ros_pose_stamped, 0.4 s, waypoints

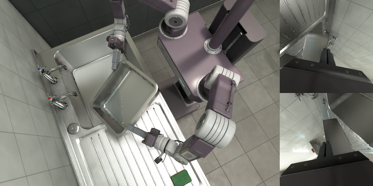R 423 -137 214, 53 83 -16, -41 9 -91, 2. L 478 180 220, 56 -75 -34, 42 -9 90, 2. Camera 473 276 1090, -12 -26 -96, -90 43 0
right_pose: {position: {x: 0.4231, y: -0.1367, z: 0.2137}, orientation: {x: -0.673, y: 0.357, z: -0.051, w: 0.645}}
right_gripper: {position: 0.0020}
left_pose: {position: {x: 0.4780, y: 0.1797, z: 0.2201}, orientation: {x: 0.732, y: 0.365, z: 0.102, w: 0.566}}
left_gripper: {position: 0.0020}

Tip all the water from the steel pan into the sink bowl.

right_pose: {position: {x: 0.3977, y: -0.1861, z: 0.2161}, orientation: {x: -0.641, y: 0.466, z: 0.034, w: 0.609}}
right_gripper: {position: 0.0002}
left_pose: {position: {x: 0.4740, y: 0.1265, z: 0.2278}, orientation: {x: 0.767, y: 0.409, z: -0.012, w: 0.494}}
left_gripper: {position: 0.0002}
